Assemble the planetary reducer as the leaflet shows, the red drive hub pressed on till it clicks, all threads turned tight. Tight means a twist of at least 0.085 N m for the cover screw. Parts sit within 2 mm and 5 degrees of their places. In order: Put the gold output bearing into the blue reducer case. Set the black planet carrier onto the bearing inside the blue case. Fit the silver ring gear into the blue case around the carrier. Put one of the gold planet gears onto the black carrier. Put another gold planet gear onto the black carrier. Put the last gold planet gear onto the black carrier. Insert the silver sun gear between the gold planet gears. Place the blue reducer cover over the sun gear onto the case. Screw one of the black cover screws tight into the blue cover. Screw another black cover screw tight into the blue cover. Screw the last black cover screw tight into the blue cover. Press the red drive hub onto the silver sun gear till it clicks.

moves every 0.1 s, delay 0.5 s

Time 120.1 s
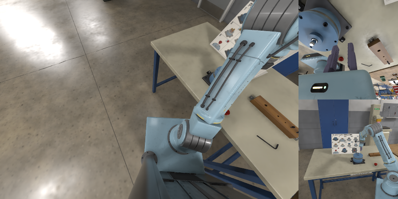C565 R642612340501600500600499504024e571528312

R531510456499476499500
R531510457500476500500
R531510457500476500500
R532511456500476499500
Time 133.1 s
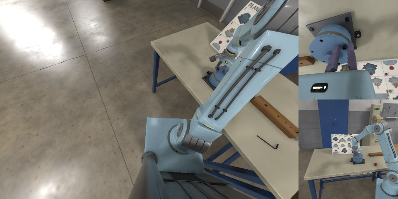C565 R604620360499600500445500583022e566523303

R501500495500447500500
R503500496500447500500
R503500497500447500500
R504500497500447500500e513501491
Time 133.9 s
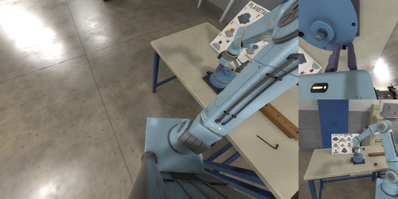C565 R604619356500600499421500439022e573521296

R501502504500470500478
R500501503500484500500
hold
hold
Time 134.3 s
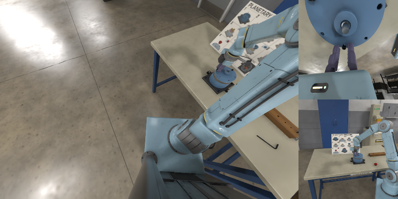C565 R605620355500600499489499401022e578522293

hold
hold
hold
hold
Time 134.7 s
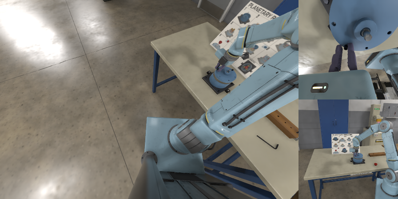C565 R606620357501600500535499406010e582523293

R500500499500513500500
R499500499500527500500
R499500499500540500500
R499500500500550500500
R499500500500554500500
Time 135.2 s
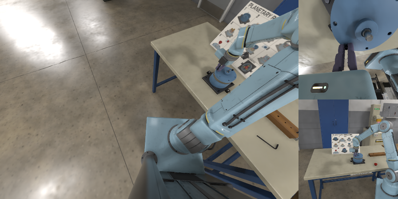C565 R606620357501600500536499407009e582523293

R499500501500556500500
R499500501500556500500
R499500501500555500500
R500500502500555500500
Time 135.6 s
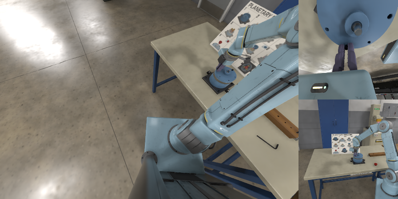C565 R605620357500600499491499400009e580523294

R500500502500555500500
R501500502500556500500
R501500502500555501500
R502500502500555501500
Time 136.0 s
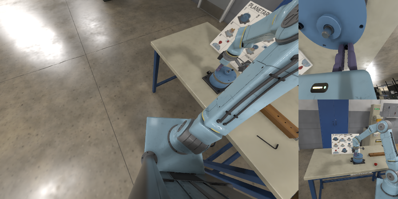C565 R605620357500600499419500441009e575522297

R502500502500555500500
R502500501500556500500
R503500501500555501500
R503500500499555501500
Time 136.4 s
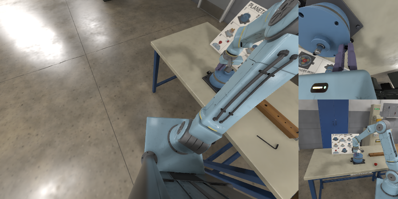C565 R604620358500600500402500520009e570522300

R503500500499556501500
R503500499500556501500
R503501499500556500500
R503501498500557500500
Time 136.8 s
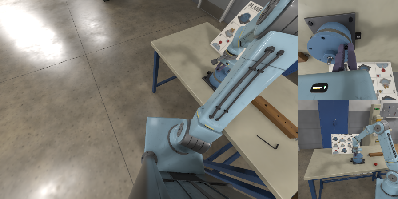C565 R605620359500600500449500586009e566522303

R502501498500558501500
R502501498500559501500
R501501498500557501500
R501501497499558501500
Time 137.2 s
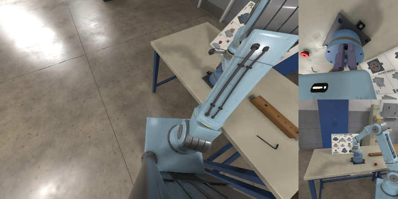C565 R606620359500600500531500595009e562523306

R500501497499558501500
R500501498500554500500
R500501498500544500500
R500502499500530500500
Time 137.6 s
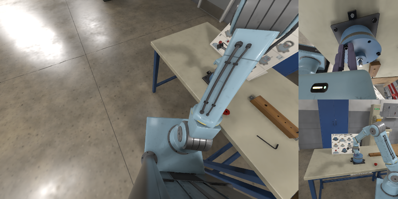C565 R606620358500600501596500527009e555525311

R500501499500515500500
R501501499500504500512
R503499498500500500500
R504498497500496500500
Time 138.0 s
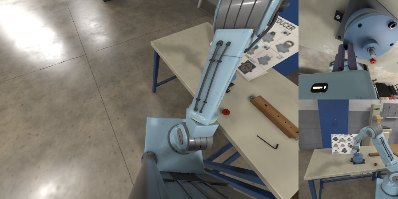C565 R606620357501600500590499456009e549527315

R503498499500485500500
R502500502500471500500
R501500504500457500500
R501499505500447500500
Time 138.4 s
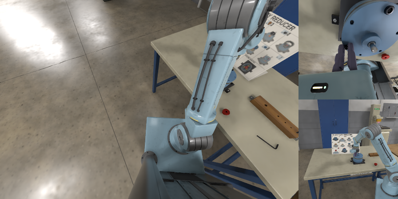C565 R607620357501600500579499439013e547528317

R500499504501442500500
R499500505501441499500
R497500504500443499500
R496500504500443499500
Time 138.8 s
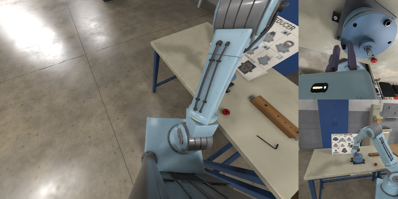C565 R608620357500600500594500466021e549527316

R497499503500442500500
R496499502500442500500
R495500501500442500500
R495500500500442499500
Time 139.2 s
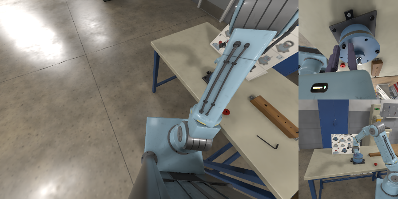C565 R608619359500600501587499550021e556525311

R495500499500443499500
R495500498500445500500
R496500497500445500500
R497500496500445499500
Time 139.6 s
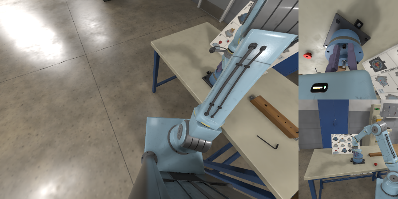C565 R606619360500600500517500599021e561524307

R498500496500445499500
R499500496500444500500
R500500495500446500500e512499489
R501500495500448499500
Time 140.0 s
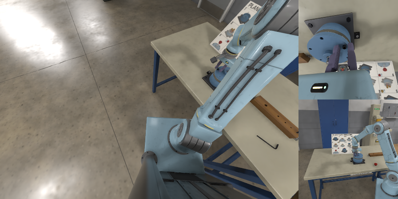C565 R604619360499600500436500577021e565522303

R502500495500447499500
R502500496500447500500
R503500497500448500500
R503500497500447500500
